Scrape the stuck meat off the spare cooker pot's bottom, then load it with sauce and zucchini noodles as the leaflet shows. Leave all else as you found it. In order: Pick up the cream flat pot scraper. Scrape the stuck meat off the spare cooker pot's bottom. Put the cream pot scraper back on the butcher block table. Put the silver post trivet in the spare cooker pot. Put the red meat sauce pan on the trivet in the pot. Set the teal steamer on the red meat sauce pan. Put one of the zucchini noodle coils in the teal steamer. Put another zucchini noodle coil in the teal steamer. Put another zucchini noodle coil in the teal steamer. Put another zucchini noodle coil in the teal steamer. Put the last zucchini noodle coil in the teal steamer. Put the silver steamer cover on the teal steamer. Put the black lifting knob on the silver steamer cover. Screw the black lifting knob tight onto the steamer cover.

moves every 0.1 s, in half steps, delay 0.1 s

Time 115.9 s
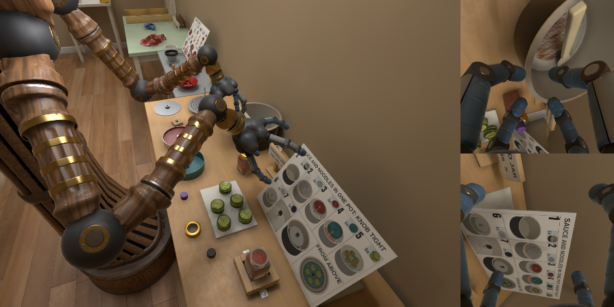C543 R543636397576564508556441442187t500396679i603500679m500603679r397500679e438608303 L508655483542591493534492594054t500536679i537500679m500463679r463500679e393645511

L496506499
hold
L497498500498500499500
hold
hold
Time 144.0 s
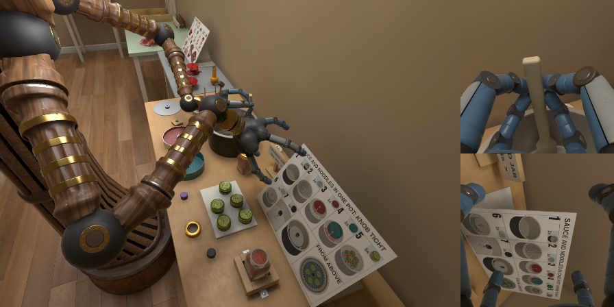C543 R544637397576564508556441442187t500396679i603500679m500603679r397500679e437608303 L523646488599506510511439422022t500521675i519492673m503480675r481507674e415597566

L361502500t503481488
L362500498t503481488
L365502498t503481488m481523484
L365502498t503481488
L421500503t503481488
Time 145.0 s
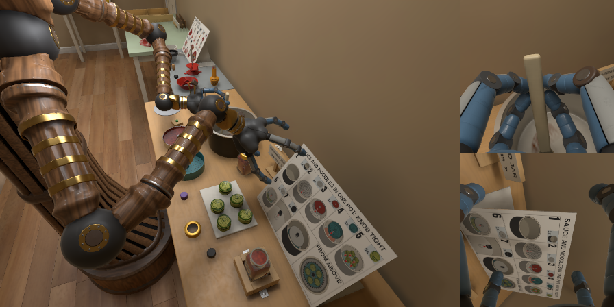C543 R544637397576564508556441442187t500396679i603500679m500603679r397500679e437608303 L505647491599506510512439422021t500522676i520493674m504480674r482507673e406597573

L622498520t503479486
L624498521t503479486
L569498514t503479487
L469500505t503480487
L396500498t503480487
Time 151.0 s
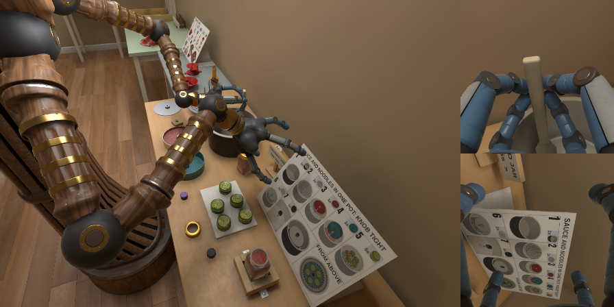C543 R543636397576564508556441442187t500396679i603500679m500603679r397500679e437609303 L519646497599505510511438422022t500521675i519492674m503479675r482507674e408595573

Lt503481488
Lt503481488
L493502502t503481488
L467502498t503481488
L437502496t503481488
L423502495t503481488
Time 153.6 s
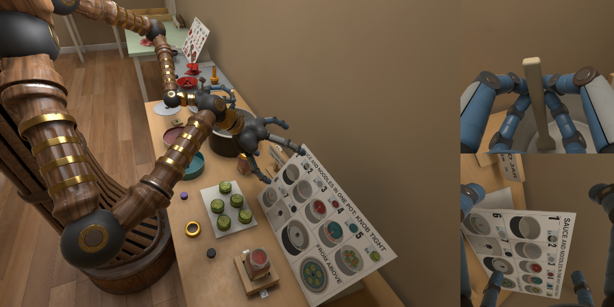C543 R543636397576564508556441442187t500396679i603500679m500603679r397500679e437609303 L503646496599505509510439422022t500521675i519492673m503479675r481506675e402596577

L419502496t503481488
L479502500t503481488
L544502504t503481489e512500492
L577502508t503481488
L580502508t503481488
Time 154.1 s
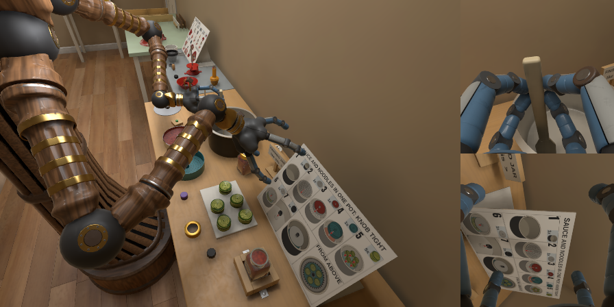C543 R543636397576564508556441442187t500396679i603500679m500603679r397500679e437608303 L497646496599504510510439422022t500521675i520493674m503480675r482507674e399597578

L579502507t503480487m481523485
L579500507t503479486m481522485
L580498508t503479487r517477489
L573494507t503480487
L533474499t503480487i481523487
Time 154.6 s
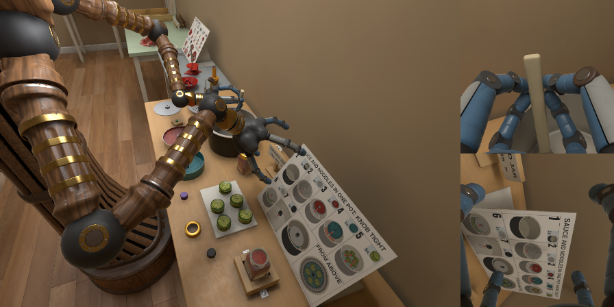C543 R543636397576564508556441442187t500396679i603500679m500603679r397500679e437609303 L520646498599506510512438422022t500521676i520493674m503480674r482507673e409594573

L492448491t503480488
L477418490t503481488
L478402495t503481488
L483394496t503481488
L485392495t503481488
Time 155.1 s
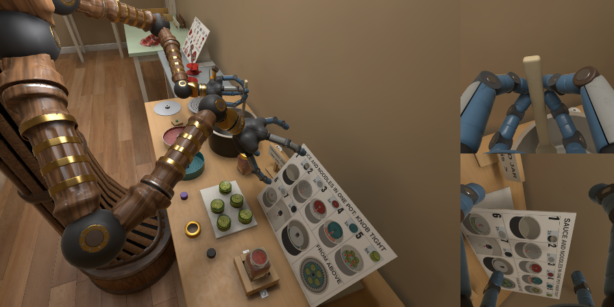C543 R543636397576564508556441442187t500396679i603500679m500603679r397500679e437608303 L519631496599506510511439422022t500521675i519492674m503480675r481507674e409587577

L488392495t503481488
L488400495t503481488
L490436499t503481488
Lt503481488
Lt503481488
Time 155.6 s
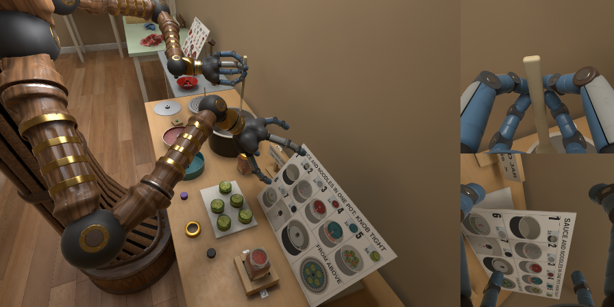C543 R543636397576564508556441442187t500396679i603500679m500603679r397500679e437609303 L516605495599506510511439422022t500521675i519493674m503480675r481507674e410574582

L499500502t503481488
L497500503498500499500t503481488
L495502522490498505500t503481488
L492504543482498511500t503481488
L492504559474498515500t503481488
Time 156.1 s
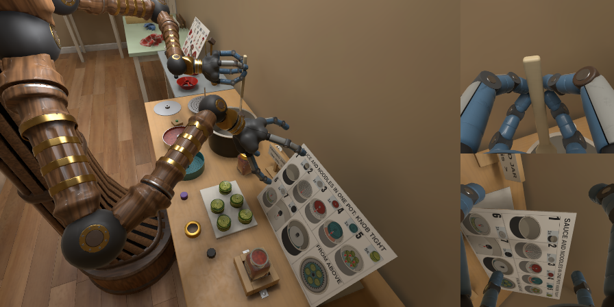C543 R544637397576564508556441442187t500396679i603500679m500603679r397500679e437609303 L516606497599507510513436424022t500521675i519493674m503480675r481507674e409574583

L490506567470496517500t503481488
L490508570469496518500t503481488
L491508572469494518500t503481488
L491508572470494519500t503481488
L491506569470492519500t503481488e441476532
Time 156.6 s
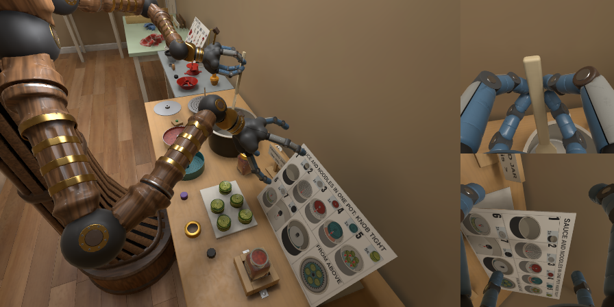C543 R543636398576564508556441442187t500396679i603500679m500603679r397500679e437608303 L514609515596525510527421444022t500521675i519493674m503480675r481507674e392570594

L490506570470490519500t503481488e450472525
L490508570470490519500t503481488e455466522
L493508570472488521500t503480488e462462520
L493508570472488521500t503480488e464462517
L493508570473486519500t503481488r519477488e469460515
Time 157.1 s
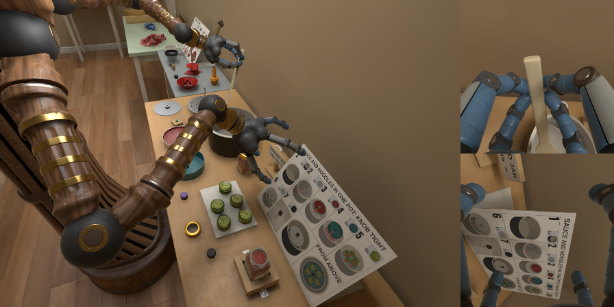C543 R543636398576564508556441442187t500396679i603500679m500603679r397500679e437608303 L512613534589545509546416471022t500521675i519493674m503480675r481507674e378562601

L491514569473484519500t503481487e478460510
L492518564475484520500t503480487e485460508
L492522564475484520500t503480487e492468503
L494528563475482520500t503481487e495474503
L493534560476482522500t503481487e502476501
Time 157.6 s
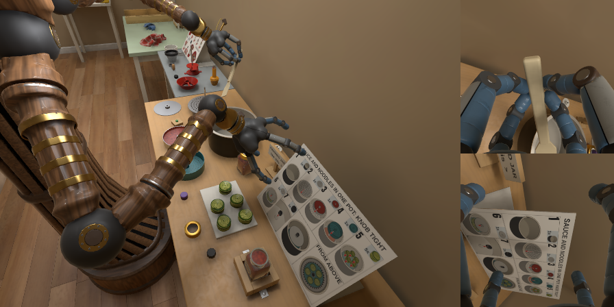C543 R543636398576564508556441442187t500396679i603500679m500603679r397500679e437609303 L510619554576564507564423503022t500521675i519492674m503479675r481507674e370552604

L493540554477480520500t503481487e513480498
L494544550477478520500t503481487e515488497
L494550544479478522500t503481488e520500496
L496550541482478521500t503481488e524506494
L497554537482478521500t503481488
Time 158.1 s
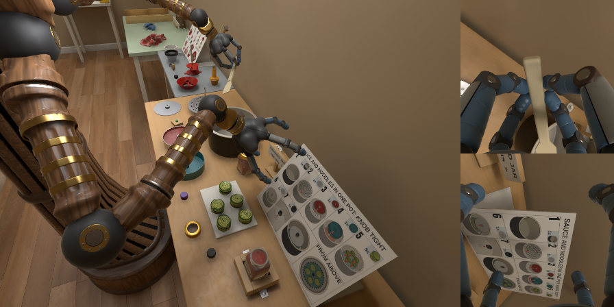C543 R543636398576564508556441442187t500396679i603500679m500603679r397500679e437609303 L509631567563578505573439529022t500521675i519492674m503479675r481507674e372549604

L496560533482476521500t503481488
L497560529483476520500t503481488
L496562526485474521500t503481488
L497564521485474521500t503481488
L497564519487474521500t503481488
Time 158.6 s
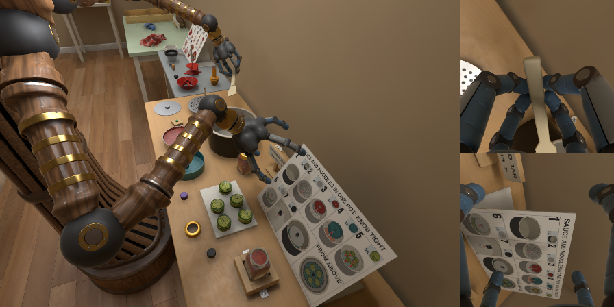C543 R543636398576564508556441442187t500396679i603500679m500603679r397500679e437608303 L508650577544590503573463557022t500521675i519492674m503479675r481507674e381557600

L497564516489474522500t503481488e551528478
L498564514489472522500t503481488e556528474
L501566511490472521500t503481488e557534470
L499568507490472521500t503481488
L499566507492472522500t503481488r519477487
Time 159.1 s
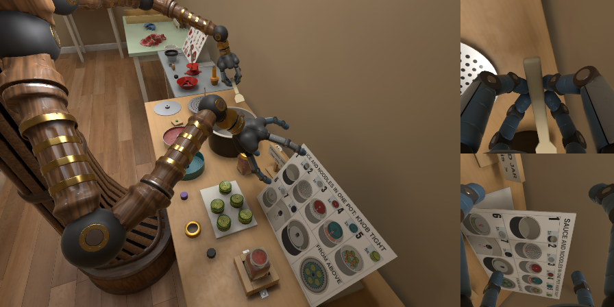C543 R543636398576564508556441442187t500396679i603500679m500603679r397500679e437609303 L508667580526597501562483576022t500521675i519492674m503479675r481507674e391564595

L498566506495472522500t503481488
L500566503496472520500t503481488
L502568501496472520500t503481488e568540445
L500564500499478517500t503481488
L499556502500484513500t503481488
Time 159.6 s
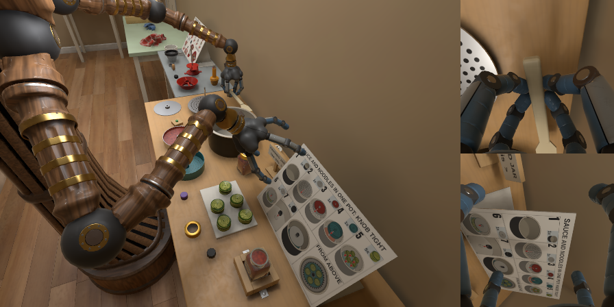C543 R543636398576564508556441442187t500396679i603500679m500603679r397500679e437608303 L507686582506600498541500591022t500521675i519492674m503479675r481507674e406575584

L497542500500492506500t503481488
L497528500502498501500t502485491i485515491m489519488r516486490
Lt501495498i495504498m496506497r505496498
L497498500t500501500i501500500m500499500r499500500
Lt500501500
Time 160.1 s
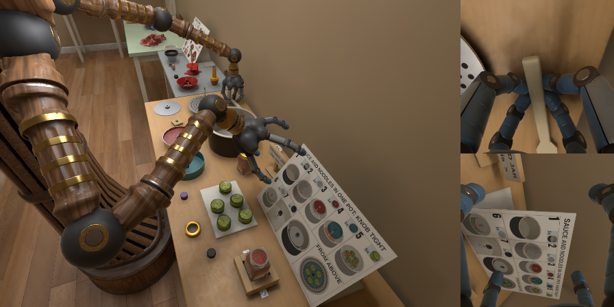C543 R543636398576564508556441442187t500396679i603500679m500603679r397500679e437608303 L507697582500600498535502594022t500521675i519491674m503479675r481507674e412582577

Lt500502500i502502500m499499500r498498500
Lt500502500i502502500m499498500r497498500
Lt500507500i507504501m498493500r491497501
Lt500514502i515505503m497485502r483495503
Lt500513503i516507504m497486503r483494504
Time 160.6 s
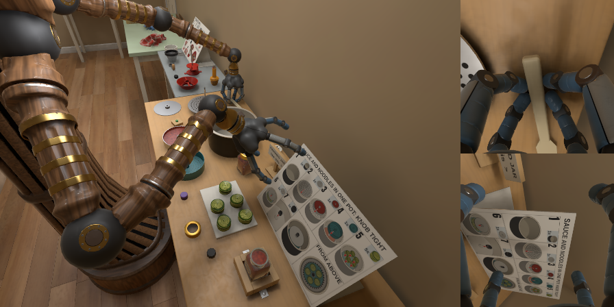C543 R543636398576564508556441442187t500396679i603500679m500603679r397500679e437608303 L507696582500600498535502594031t500526676i524492674m503475675r477507675e412581577

L498496499t500507502i510505503m498491503r490495503
L497496497
Lt500501501i501502501
Li501501501
hold
